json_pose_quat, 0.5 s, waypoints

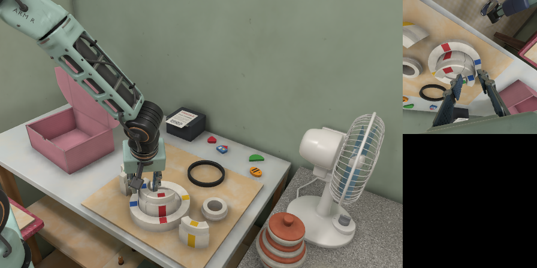R 405 81 110, 15 34 -93, -90 43 2, 43. Camera 98 -525 711, 53 65 -54, 79 -61 5
{"arm": {"position": [0.405, 0.081, 0.110], "rotation": [0.154, -0.521, 0.832, 0.107], "gripper": 0.043}}

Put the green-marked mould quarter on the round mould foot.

{"arm": {"position": [0.403, 0.085, 0.137], "rotation": [0.153, -0.525, 0.831, 0.104]}}
